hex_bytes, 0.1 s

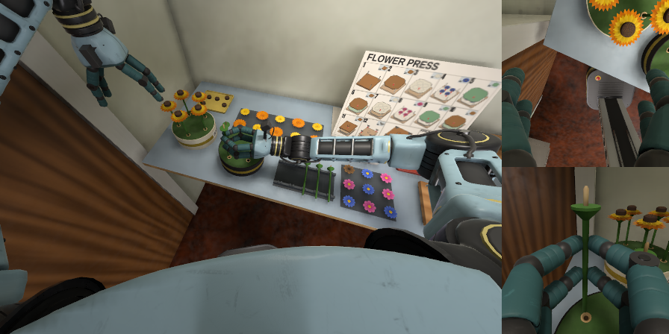R -72 398 327, -99 -1 14, 14 0 99, 1, tips 19 -8 131, 19 9 131, -19 8 131, -19 -9 131. L -299 270 370, 0 100 0, 99 0 14, 112, tips 19 66 131, 19 -66 131, -19 -66 131, -19 66 131. Base. Camera 550, 0 86 51, 100 0 0

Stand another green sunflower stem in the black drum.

7ED80B8028038067E5FFF800800800800800800800800800800800800800800800800800800000800800800800800800800800800800800800800800800
